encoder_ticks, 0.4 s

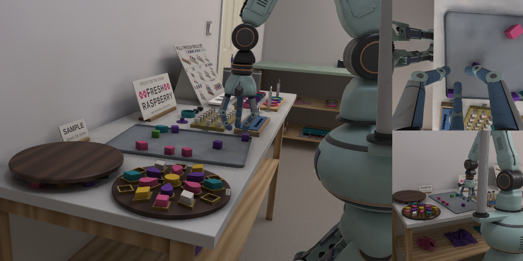R joints -17 13 137 -4 22 34, 293 99 86, -1 1 -100, 97 -23 -1, 33, tips 0 -25 147, 21 12 147, -21 12 147. Torso joints 280. Base. Camera -58 1112 365, 41 -87 -27, -89 -44 5
1852,2201,3609,2003,2303,2433,33,0,-25,147,21,12,147,-21,12,147,280,0,0,2048

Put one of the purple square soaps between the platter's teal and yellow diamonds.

2027,2211,3622,2047,2275,2225,33,0,-25,147,21,12,147,-21,13,147,280,0,0,2048
